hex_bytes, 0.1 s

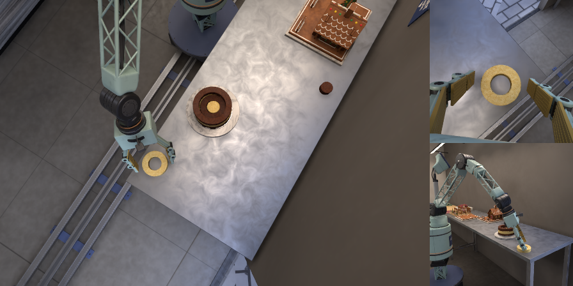R -228 1062 101, 10 90 -43, -97 0 -23, 126. Base. Camera 1110, 1 99 17, 100 -1 0

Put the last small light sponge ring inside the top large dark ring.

7F7803817800800800496800800800
